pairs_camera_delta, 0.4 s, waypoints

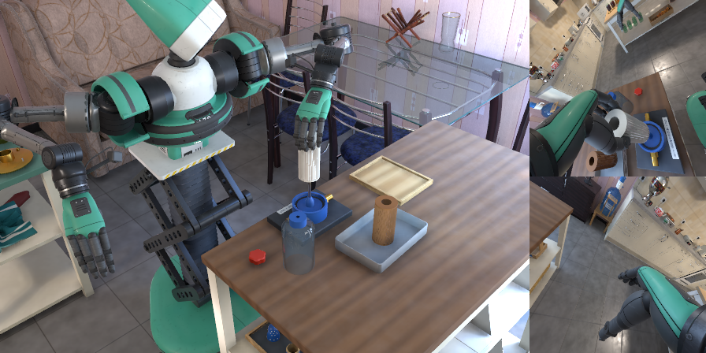R -350 163 1131, 6 82 57, 45 49 -75, 96, tips 15 -12 123, 21 106 124, 4 106 125, -13 107 122, -28 104 102. L 111 -95 1369, 5 83 56, 47 -51 72, 49, tips 15 -13 124, 21 -76 126, 4 -78 126, -12 -71 122, -28 -72 109. Base. Camera 968, -5 -82 -57

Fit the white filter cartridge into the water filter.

R: position x=+0 y=+0 z=+0 thumb thumb_x=+0 thumb_y=+0 thumb_z=+0 | L: position x=+4 y=+59 z=+41 rotation rx=-0.2 ry=+0.1 rz=+0.0 grip=-15 thumb thumb_x=+1 thumb_y=-25 thumb_z=-4 index index_x=-1 index_y=+12 index_z=-2 middle middle_x=+0 middle_y=+11 middle_z=-3 ring ring_x=+0 ring_y=+1 ring_z=+0 little little_x=+0 little_y=+0 little_z=+0 | base forward=+0 left=+0 turn_left=+0.0
